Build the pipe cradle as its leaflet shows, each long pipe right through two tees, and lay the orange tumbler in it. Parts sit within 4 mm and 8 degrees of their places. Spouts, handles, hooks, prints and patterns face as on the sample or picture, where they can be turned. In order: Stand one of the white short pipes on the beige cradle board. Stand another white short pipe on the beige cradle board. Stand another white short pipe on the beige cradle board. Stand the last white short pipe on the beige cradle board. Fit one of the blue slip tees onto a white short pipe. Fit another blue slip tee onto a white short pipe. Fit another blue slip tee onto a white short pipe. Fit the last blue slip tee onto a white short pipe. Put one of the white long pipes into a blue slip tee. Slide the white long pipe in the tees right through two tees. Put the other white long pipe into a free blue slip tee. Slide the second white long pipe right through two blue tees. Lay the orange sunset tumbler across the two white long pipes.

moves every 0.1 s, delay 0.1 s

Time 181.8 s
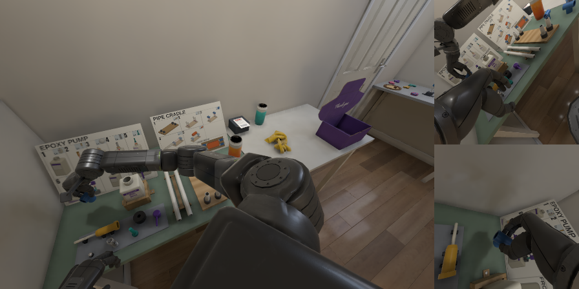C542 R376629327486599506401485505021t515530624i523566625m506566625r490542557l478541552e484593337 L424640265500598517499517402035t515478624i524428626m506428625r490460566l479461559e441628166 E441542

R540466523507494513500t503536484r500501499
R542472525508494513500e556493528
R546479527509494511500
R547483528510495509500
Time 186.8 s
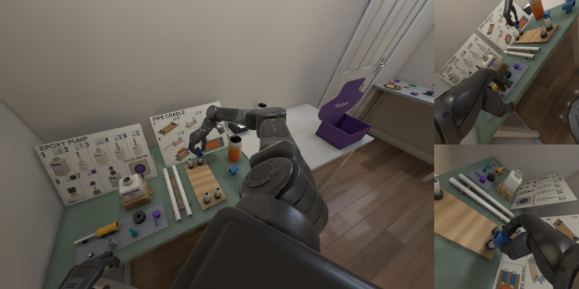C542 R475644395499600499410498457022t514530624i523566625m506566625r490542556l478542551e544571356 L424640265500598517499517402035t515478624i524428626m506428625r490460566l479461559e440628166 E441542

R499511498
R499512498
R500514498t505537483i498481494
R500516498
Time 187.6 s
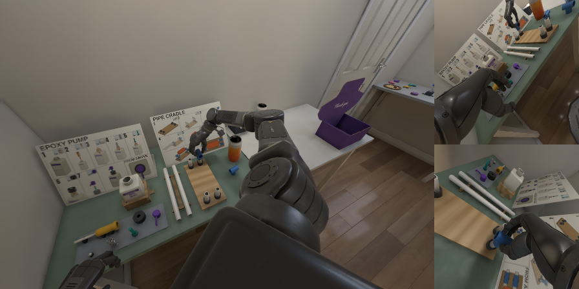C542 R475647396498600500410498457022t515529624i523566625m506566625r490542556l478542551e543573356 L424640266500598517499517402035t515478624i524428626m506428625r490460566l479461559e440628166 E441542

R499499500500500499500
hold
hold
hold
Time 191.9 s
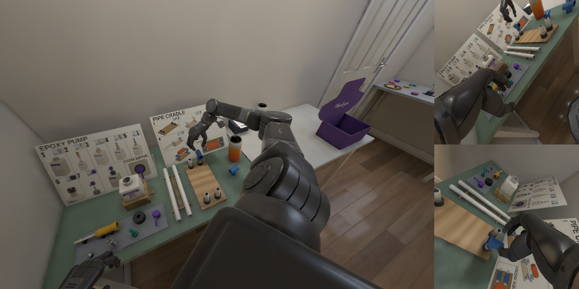C542 R475635395499600499410499457035t515522624i523571626m506572626r490540566l478539560e547574354 L424640265500598517499517402035t515478624i524428626m506428625r490460566l479461559e440628165 E441542

Re497518495
Re494521495
Re493520495
Re491521494
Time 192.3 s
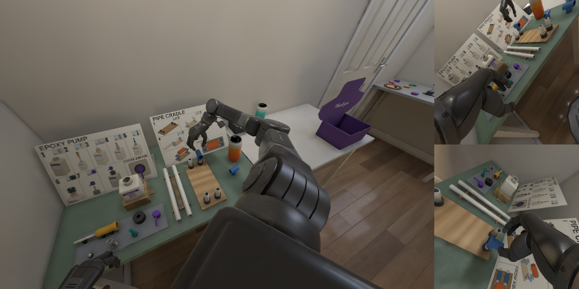C542 R475635394499600499410499457035t515522624i523571626m506572626r490540566l478539560e546583351 L424640265500598517499517402035t515478624i524428626m506428625r490460566l479461559e440628165 E441542

Re490521494
Re488522493
hold
hold
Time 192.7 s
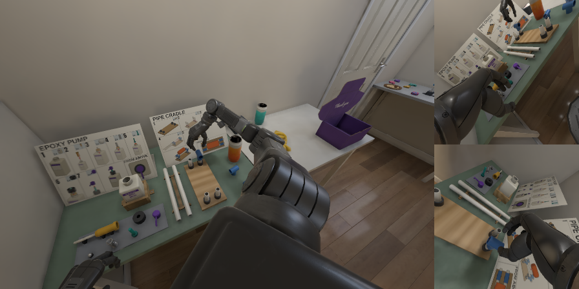C542 R475635394499600499410498457035t515522624i523571626m506572626r490540566l478539560e542591348 L424640265500599517499517402035t515478624i524428626m506428625r490460566l479461559e440628165 E441542

hold
R503496498502500500500t500498500i501503500m500502500
R507493495504500501500
R515493489508500503500i500502500
R522494482511501504500e546501481
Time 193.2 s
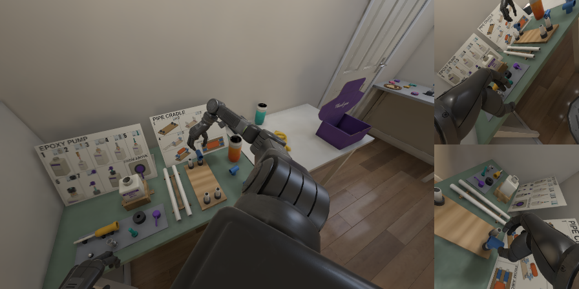C542 R477634394498600503410499457039t515520624i524574626m507574626r490540566l478539560e549590346 L424640265500599517499517402035t515478624i524428626m506428625r490460566l479461559e441628165 E441542

R529495476514501504500e548512470
R534497474515500504500e545521460
R539501472515501503500
R544502470514501501500
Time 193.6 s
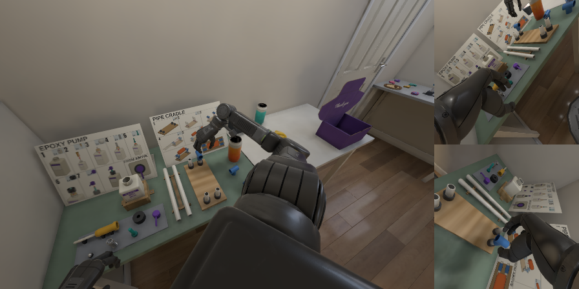C542 R486632387493598519410502457039t515520624i523574626m507574626r490540566l478539560e563594337 L424640265500598517499517402035t515478624i524428626m506428625r490460566l479461559e440628165 E441542

R546504469510501499500
R547505469506501497500
R546508470501502496500
R544509471497502495500
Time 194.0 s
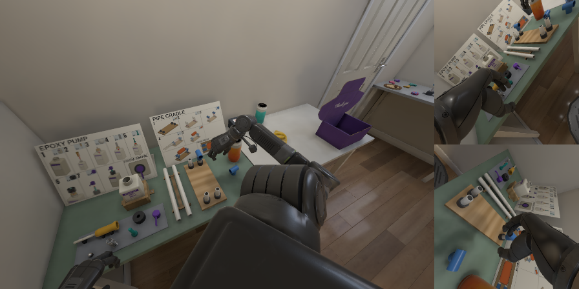C542 R507634374493593535409509460039t515520624i523574626m507574626r490540566l478539560e581601312 L424639265500598517499517402035t515478624i524428626m506428625r490460566l479461559e440628165 E441542

R543512472491501495500
R543514473487501495500
R540517476483501496500
R538520478482501497500
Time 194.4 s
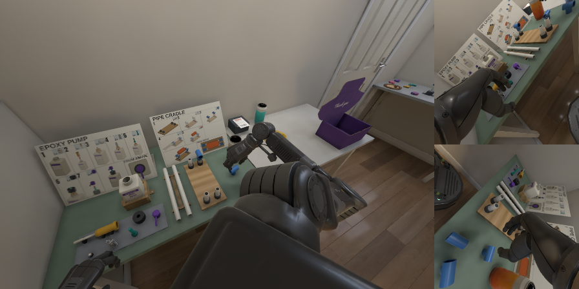C542 R525639363500597523408509461039t515520624i523574626m507574626r490540566l478539560e587599301 L424640265500598517499517402035t515478624i524428626m506428625r490460566l479461559e440628166 E441542

R531523482483500499500
R523525486487500500500
R513522491491500501500
R506516495
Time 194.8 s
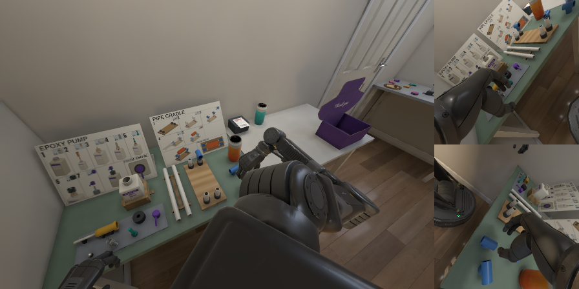C542 R537649356500600503408502460039t515520624i523574626m507574626r490540566l478539560e588599298 L424639265500598517499517402035t515478624i524428626m506428625r490460566l479461559e440628166 E441542

R501508499
R499503499
R498500500500500499500
hold
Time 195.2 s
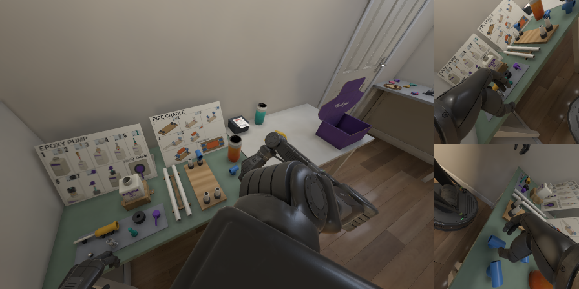C542 R538652355500600500408500460039t515520624i523574626m507574626r490540566l478539560e587600298 L424639265500598517499517402035t515478624i524428626m506428625r490460566l479461559e440628166 E441542

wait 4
R498499500
hold
hold
hold
R499502500
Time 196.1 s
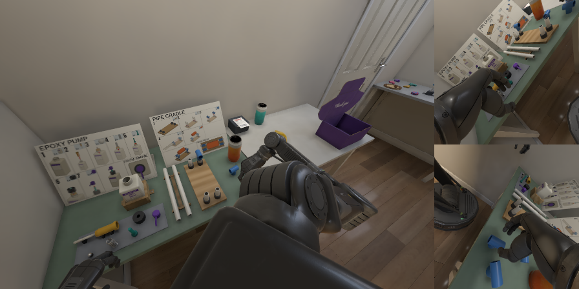C542 R538652355500600500408501460039t515520624i523574626m507574626r490540566l478539560e587600298 L424640265500598517499517402035t515478624i524428626m506428625r490460566l479461559e440628166 E441542

R498506500
R497512501500499500500
R497517501
R498520501499499501500
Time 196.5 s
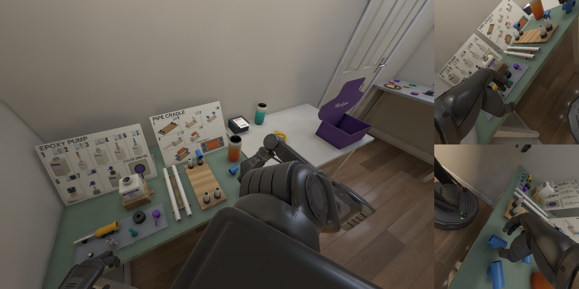C542 R537657355500600500409500459039t515520624i523574626m507574626r490540566l478539560e586601299 L424640265500598517499517402035t515478624i524428626m506428625r490460566l479461559e440628166 E441542

R499519500
R499514500
R499508499
R499503499
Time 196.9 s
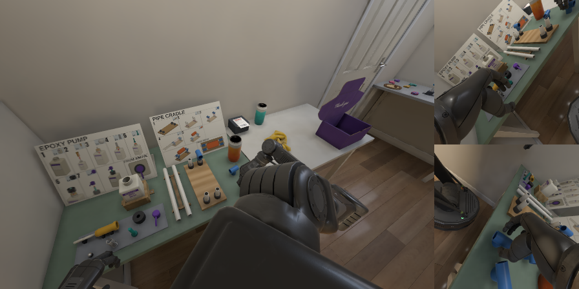C542 R537663355499600499409499459039t515520624i523574626m507574626r490540566l478539560e584603299 L424639265500598517499517402035t515478624i524428626m506428625r490460566l479461559e440628165 E441542

hold
hold
hold
R498499500501500499500t500506500i500494500m500494500
Rt500511500i500488500m500488500
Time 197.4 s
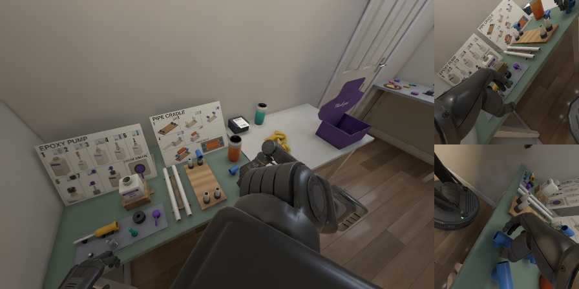C542 R537663355500600500409500459036t515521624i523573626m507572626r490540566l478539560e584603299 L424640265500598517499517402035t515478624i524428626m506428625r490460566l479461559e440628166 E441542

R499499500t500509500i500491500m500491500
R499498500t501509498i500496499m500495498r500500499l501500499
Rt502524492i499491497m499491495r500500497l501500497
Rt504536484i498484493m499484491
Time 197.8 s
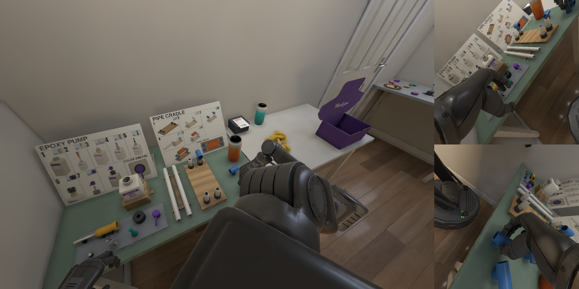C542 R537663356500600500409500459024t515527624i524566626m507566626r490540565l479539559e585603299 L424640265500598517499517402035t515478624i524428626m506428625r490460566l479461559e440628166 E441542

R499498500t504536484i497482493m499483492r500500497l501500497
R499497500t504536484i497480493m499481492r500500497
R499493499r500500497l500500498
R498486499501500500500r500500497l500500498
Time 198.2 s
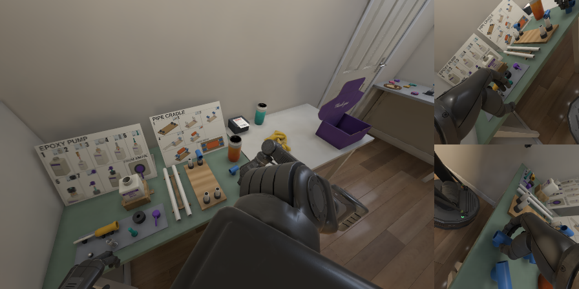C542 R537662355500600500409500459022t515529624i523566625m506566625r490540561l479539555e585603299 L424639265500598517499517402035t515478624i524428626m506428625r490460566l479461559e440628166 E441542

R494474498503500499500r500500497l500500498
R488465495506500499500
R476460491510499499500r500501498l500501498
R465462487513499500500
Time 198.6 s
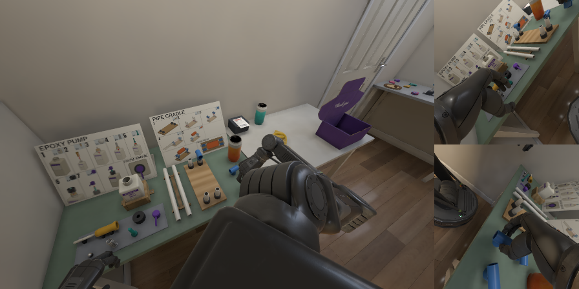C542 R533650354501600508409504459022t515529624i523566625m506565625r491540558l479540553e587600296 L424639265500598517499517402035t515478624i524428626m506428625r490460566l479461559e440628165 E441542

R456467484512499501500
R452474483507499503500i498481493r499501499l500501499
R448481484499498503500
R448488486491498502500
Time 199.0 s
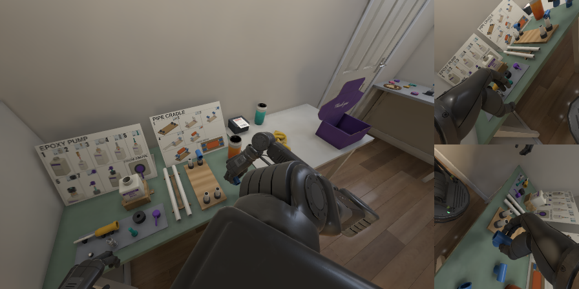C542 R515639348498598518410506458022t515529624i524566625m506565625r490541557l478541552e586602298 L424640266500598517499517402035t515478624i524428626m506428625r490460566l479461559e440628166 E441542

R456495489487499500500t503535484m499482492r500501499l500501499
R467500492487499499500
R479504495491500498500
R488506497495500498500
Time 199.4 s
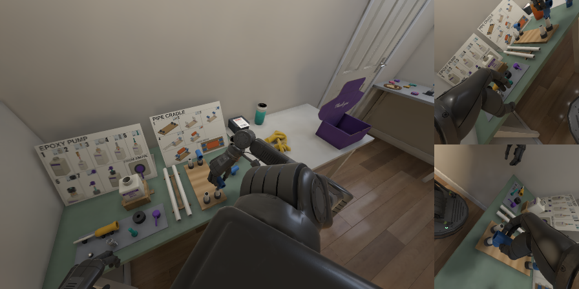C542 R501639344500600503410501456022t515529624i524566625m507566625r490542556l478542551e580603309 L424640265500599517499517402035t515478624i524428626m506428625r490460566l479461559e440628165 E441542

R495504498498500499500
hold
hold
hold
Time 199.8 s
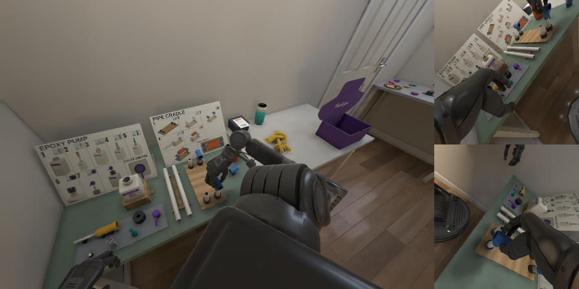C542 R500640344501600501410501456022t515529624i524566625m507566625r490542556l478542551e579603311 L424639265500598517499517402035t515478624i524428626m506428625r490460566l479461559e440628166 E441542

R498500500t504534485i497482494r500501500
R498501499
R498502499501501501500
R499503499
R499504499502502500500
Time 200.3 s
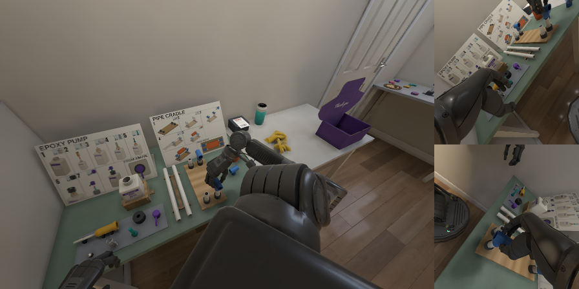C542 R500641343500600501410501456022t515529624i523566625m507566625r490543556l478542551e579604310 L424640265500598517499517402035t515478624i524428626m506428625r490460566l479461559e440628165 E441542

R499505499
R498505499
R499505500
R499505500
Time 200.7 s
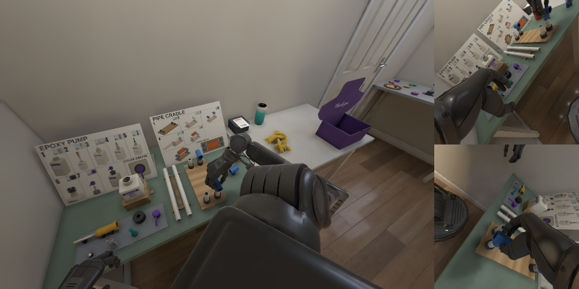C542 R500643343500600503409501458022t515529624i523566625m507566625r490543556l478542551e579605308 L424639265500598517499517402035t515478624i524428626m506428625r490460566l479461559e440628166 E441542

R499507500
R499509500
R499509500
R499510499
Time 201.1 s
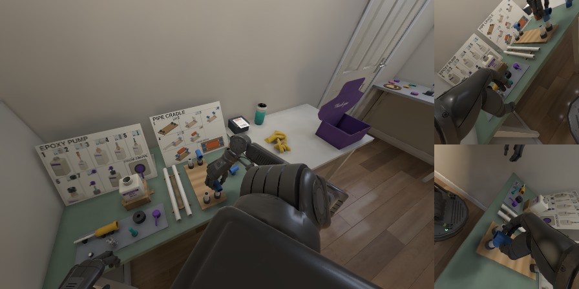C542 R500644344500600503409501458022t515529624i523566625m507566625r490543556l478542551e579605309 L424640266500598517499517402035t515478624i524428626m506428625r490460566l479461559e440628166 E441542

R499512499
R500512500
R500512500t505536484
R500513499
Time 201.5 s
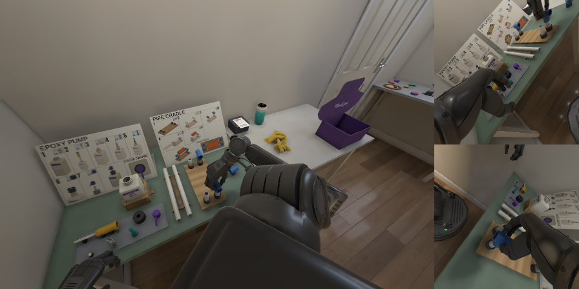C542 R499646344500600503409501458022t514528624i523565625m507565625r490543556l478542551e579605308 L424640266500598517499517402035t515478624i524428626m506428625r490460566l479461559e440628166 E441542

R500514499
R500514499
R500513499
R499499500500500500500
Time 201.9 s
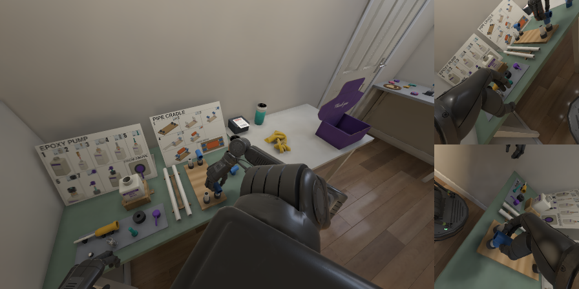C542 R499648344500600503409501458022t514528624i523565625m507565625r490543556l478542551e578606308 L424640266500598517499517402035t515478624i524428626m506428625r490460566l479461559e440628166 E441542

hold
R499501500499500500500
hold
hold
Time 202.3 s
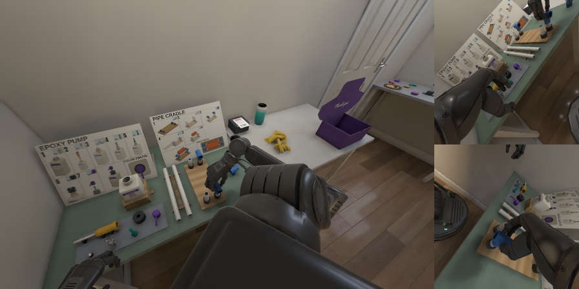C542 R500648344500600503409501458022t515529624i523565625m507565625r490543556l478542551e579606307 L424639265500598517499517402035t515478624i524428626m506428625r490460566l479461559e440628166 E441542

hold
R499499500
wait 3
Rt504533487i498483494m499483493
R499500499t501516496i499492498m499492497
Rt500499500i500501500m499500500
Rm500501500
R499500499t500499500i500502500m501502500
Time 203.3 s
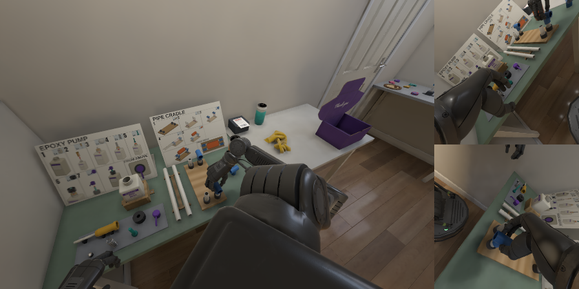C542 R500648344500600503409501458025t514527624i523567626m506567626r490543556l478542551e579606307 L424639265500598517499517402035t515478624i524428626m506428625r490460566l479461559e440628166 E441542

Rt500499500i500502500m501502500
R499500499t501497500i500503500m500503500
Rt501495500i500504500m500504500r500498503l500498504
Ri500502500m500502500r500497504l500499503
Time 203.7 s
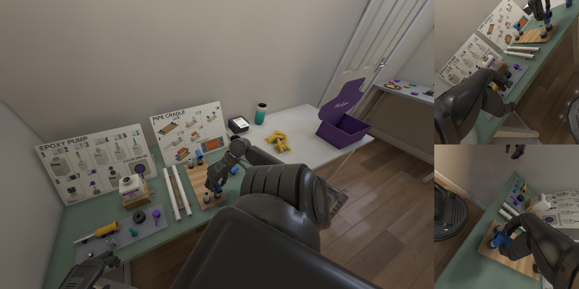C542 R500648343500600503409501458032t515523624i523571626m507571626r490542557l478541552e579606307 L424639265500598517499517402035t515478624i524428626m506428625r490460566l479461559e440628166 E441542

Rt500498500r500500505l501498505
Rr500499503l501500503
Rt500501500r500500502l500500503
Rr500500502l500500502
